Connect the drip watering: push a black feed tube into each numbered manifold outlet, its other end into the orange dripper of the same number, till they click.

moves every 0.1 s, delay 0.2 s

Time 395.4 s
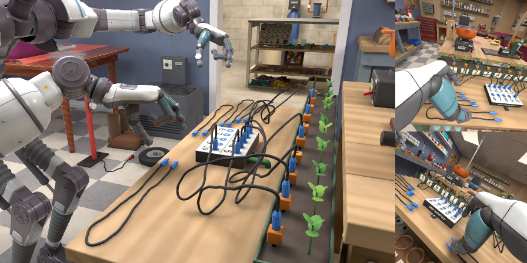C521 R477577451544590508590456495050t521510653i521606655m509554593e340581386 L514551548494576435400501510050t521491653i521394654m508446593e434526686

R494499499514511506500
R494499498514511505500
R494500498513512505500
R494500498513512505500e503507505
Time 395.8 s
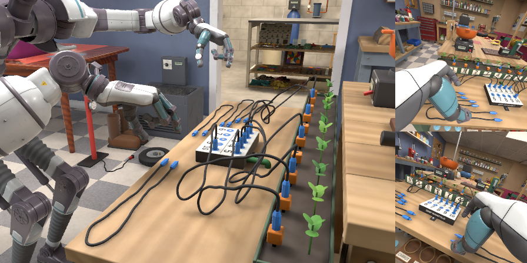C521 R474577451539590520590468471050t521510653i521606655m509554593e341585389 L514551548494576435400501510050t521491653i521394654m508446593e434526686

R495500498513512506500e503506504
R495502498513511506500
R496503498514511505500
R497504498514512505500
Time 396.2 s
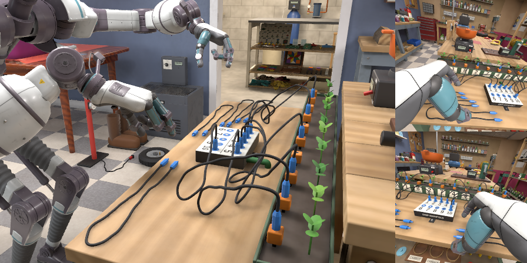C521 R471577450537588532585482451050t521510653i521606655m509554593e341588391 L514551548495576435400501510050t521491653i521394654m508446593e434526686

R497505498513512506500
R498506498513511506500
R499508499513511505500
R500510498513512505500
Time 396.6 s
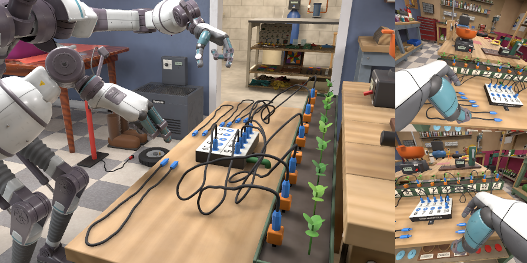C521 R470578450537582543576501435050t521510653i521606655m509554593e342593395 L514551548495576435400501510050t521491653i521394654m508446593e434526686

R500513499513511505500
R501517499509508504500
R501519500505505503500
R500512500502502501500
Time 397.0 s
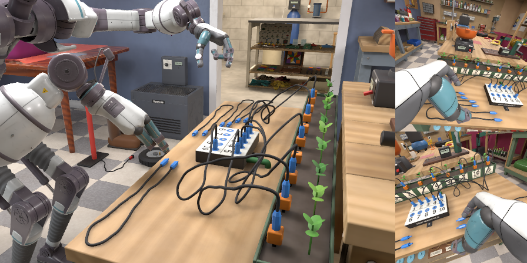C521 R470583450539576553564519425050t521510653i521606655m509554593e343599400 L514551548494576435400501510050t521491653i521394654m508446593e434526686

hold
R500500500
hold
R500501500
